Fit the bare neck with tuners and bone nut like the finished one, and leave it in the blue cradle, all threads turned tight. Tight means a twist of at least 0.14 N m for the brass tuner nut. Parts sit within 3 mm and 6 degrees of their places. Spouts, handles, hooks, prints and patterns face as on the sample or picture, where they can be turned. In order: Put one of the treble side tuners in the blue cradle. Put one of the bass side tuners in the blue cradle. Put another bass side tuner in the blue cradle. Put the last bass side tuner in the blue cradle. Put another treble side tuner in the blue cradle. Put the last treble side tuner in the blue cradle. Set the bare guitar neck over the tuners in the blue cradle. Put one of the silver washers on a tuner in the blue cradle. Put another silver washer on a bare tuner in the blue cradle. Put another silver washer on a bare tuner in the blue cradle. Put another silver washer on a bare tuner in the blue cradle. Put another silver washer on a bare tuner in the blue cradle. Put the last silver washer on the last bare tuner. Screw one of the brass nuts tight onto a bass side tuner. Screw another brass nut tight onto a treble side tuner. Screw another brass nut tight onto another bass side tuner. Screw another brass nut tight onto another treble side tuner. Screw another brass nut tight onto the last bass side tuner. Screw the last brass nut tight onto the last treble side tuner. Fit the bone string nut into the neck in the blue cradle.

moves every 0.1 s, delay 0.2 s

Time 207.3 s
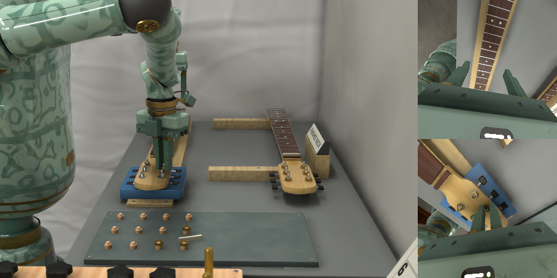C517 R472608546500600500587500450012e471513485 L470586627500600501600500496075e426537684

R500500500500554500500
R500500500501555500500
R500500500501555500500e502513491
R500500500500554500500
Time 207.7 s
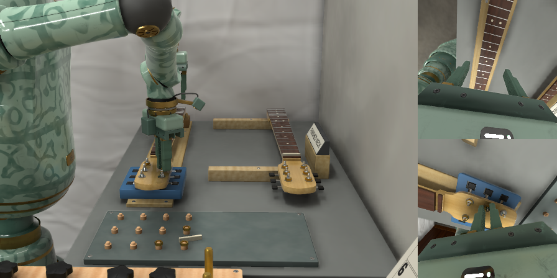C517 R472608546500600499544500410012e471515484 L470586627500600501600500496075e426537684

R500500500500554500500
R500500500501555499500
R500500500501555499500
R500500500501555500500
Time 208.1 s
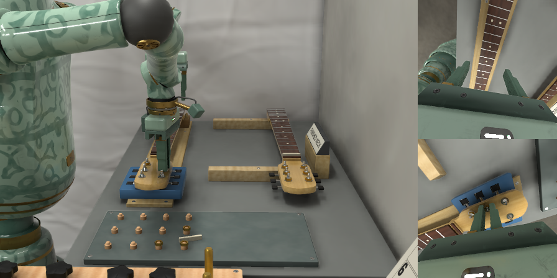C517 R472609546499600499468499405012e472520482 L470586627500600501600500496075e426537684

R500500500500555500500
R500500500500555499500
R500500500500554499500
R500500500501554499500
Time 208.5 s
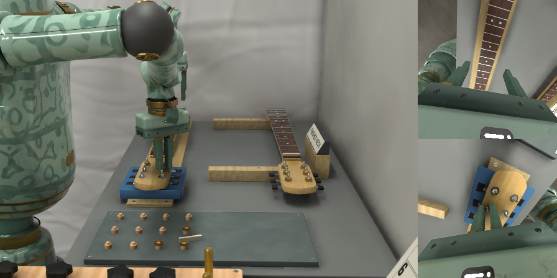C517 R472609546499600499410499456012e472524479 L470586627500600501600500496075e426537684

R500500500501555500500
R500500500501555500500
R500500500500555499500
R500500500500554499500
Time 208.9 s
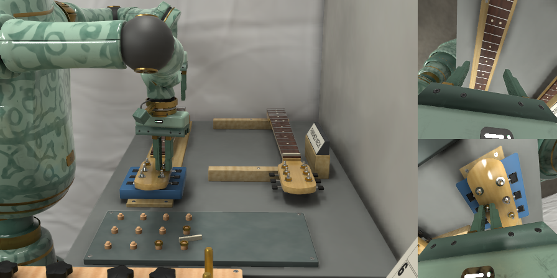C517 R471609546499600500405499533012e472529477 L470586627500600501600500496075e426537684

R501500500500555499500
R501500500500555500500
R501500500500555500500
R501500500500554499500
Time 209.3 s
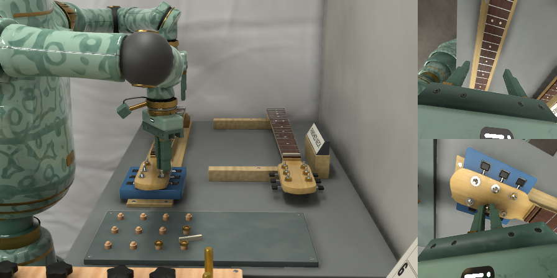C517 R471609546500600500456500590012e472535476 L470586627500600501600500496075e426537684

R501500500500554499500
R501500500500555499500
R501500500500555499500
R501499500500554499500
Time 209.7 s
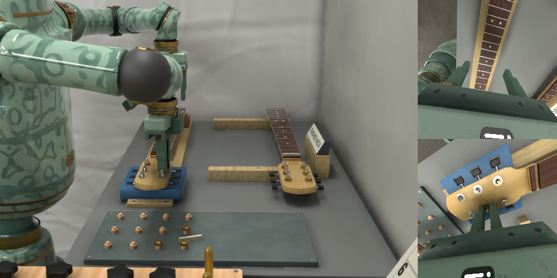C517 R471609546499600500532500595012e471542474 L470586627500600501600500496075e426537684

R501499500501554499500
R501499500501555499500
R500500500500555500500
R500500500500555500500
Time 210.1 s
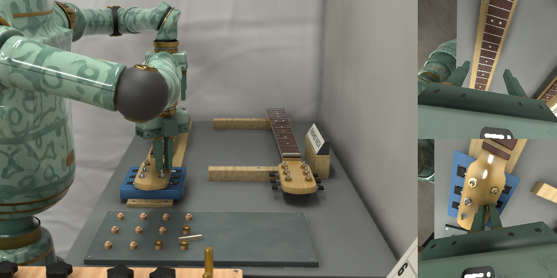C517 R472609546500600500590500544012e470549474 L470586627500600501600500496075e426537684

R500499500500554500500
R500499500500551499500
R500499500500533500500
hold
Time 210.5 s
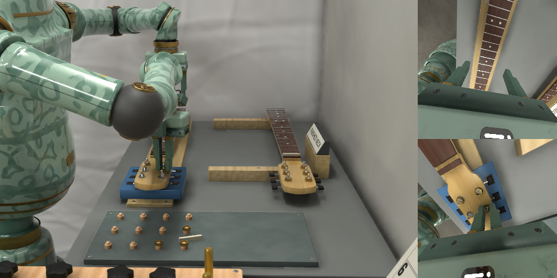C517 R472609546500600500595500468012e467556474 L470586627500600501600500496075e426537684

hold
R500499500500500499500
hold
hold
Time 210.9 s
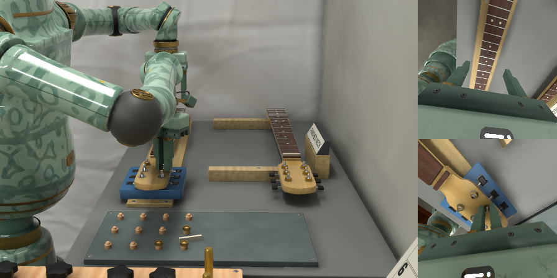C517 R472609546499600500586500450012e467559474 L470586627500600501600500496075e426537684

R500499500500500500510
R500499500500500500508
R499500500500496500500
R499500500500477500500
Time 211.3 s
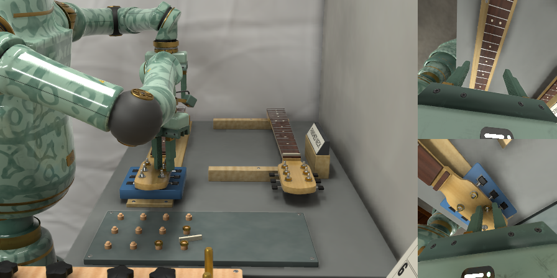C517 R472608546500600500586500449021e467559474 L470586627500600501600500496075e426537684

R499500499500457500500
R500500499500447500500
R500500500500445500500
R500499500499444500500
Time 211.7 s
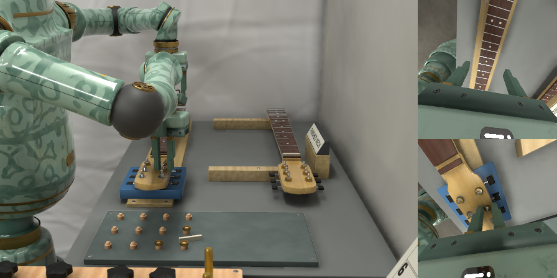C517 R472609546500600500599500488020e468556474 L470586627500600501600500496075e426537684

R499499500499443500500
R499499500500444500500
R499500500500444500500
R500500499500444500500
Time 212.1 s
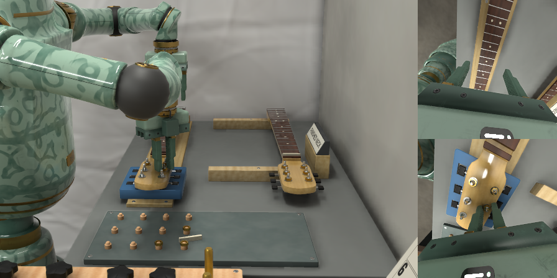C517 R472609546500600500577500563020e470548474 L470587627500600501600500496075e426537684

R500499500500444500500
R500499500500444500500
R499499500499444500500
R499499500499444500500
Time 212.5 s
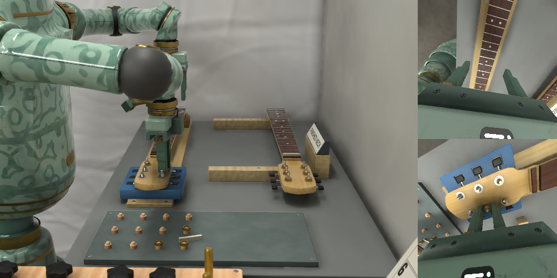C517 R472609546500600500508500600020e471541474 L470586627500600501600500496075e426537684

R499499500500444501500
R500500499500445501500
R500500499500445500500
R500499500500444500500
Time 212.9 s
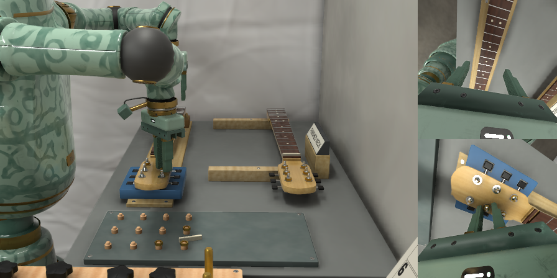C517 R472609546500600500434500575020e472534476 L470587627500600501600500496075e426537684

R499499500499444500500
R500499500499444500500
R500499500500444500500
R499500500500444501500
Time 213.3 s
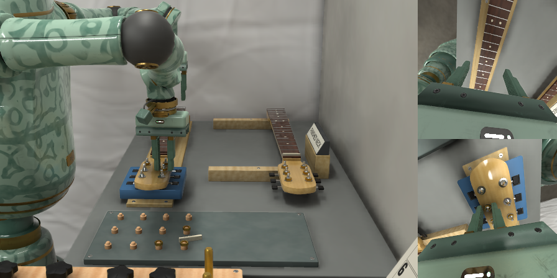C517 R472609546500600499400500504020e472527478 L470586627500600501600500496075e426537684

R499500500500444500500
R500499500500444500500
R500499500500444500500
R500499500499444500500
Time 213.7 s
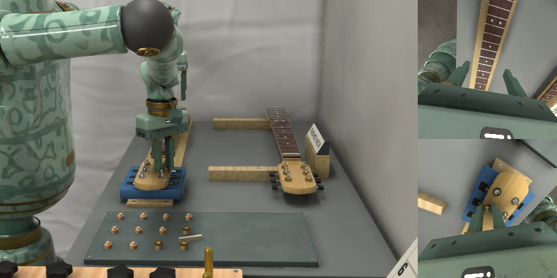C517 R472609546500600500428500431020e472522480 L470586627500600501600500496075e426537684

R499500499499447500500
R499500500500466500500
R500500500500487500500
hold
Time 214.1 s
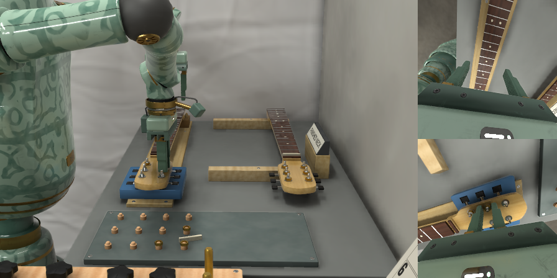C517 R472609546500600500495500400020e471518483 L470586627500600501600500496075e426537684

R500499500500500500480
R499499500
hold
hold
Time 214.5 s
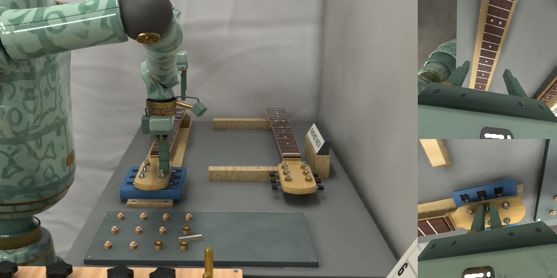C517 R472609546500600500500500400012e471517483 L470587627500600501600500496075e426537684

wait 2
R499499500500521500500
R499499500500542500500
R500499500500552500500
R500499500501552500500e501513492
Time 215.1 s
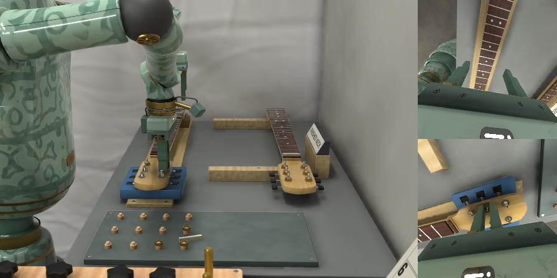C517 R472609546500600500481500402012e472518483 L470586627500600501600500496075e426537684

R500499500501552500500
R500499500501552500500
R500499500500553500500
R500499500500553499500
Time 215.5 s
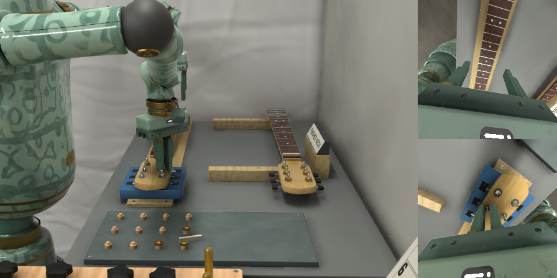C517 R472609546500600500419500441012e472523480 L470586627500600501600500496075e426537684

R500499500500552499500
R500499500501552499500
R500499500501553499500
R501499500501553499500
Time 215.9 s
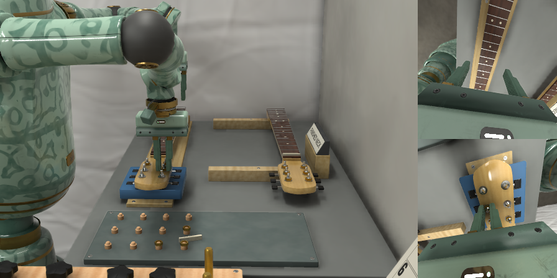C517 R471609546499600499401500513012e472527478 L470586627500600501600500496075e426537684

R501499500500552500500
R501499500500552499500
R501499500500553499500
R501499500500553499500
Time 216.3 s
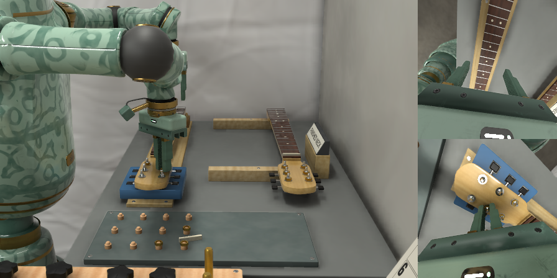C517 R471609546499600500436500577012e472533476 L469586627500600501600500496075e426537684

R501499500500553499500
R501499500500553499500
R501499500500553499500
R501499500500551499500
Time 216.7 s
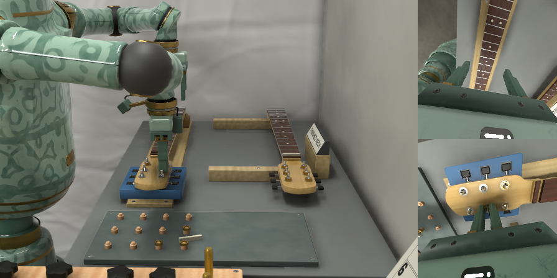C517 R471609546500600500506500600012e471539475 L470586627500600501600500496075e426537684

R501499500500543500500
R501499499501533500500
R501499499500519500500
R501499499500508499500
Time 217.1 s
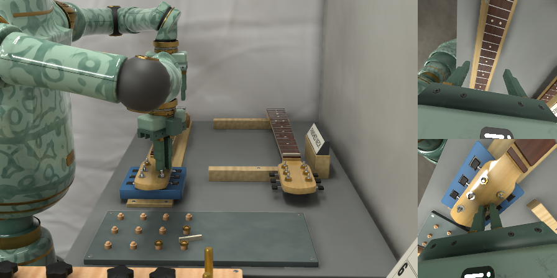C517 R471609546499600500565501576012e470545474 L470586627500600501600500496075e426537684

hold
hold
R501499499500501500510
R501499499500501500509
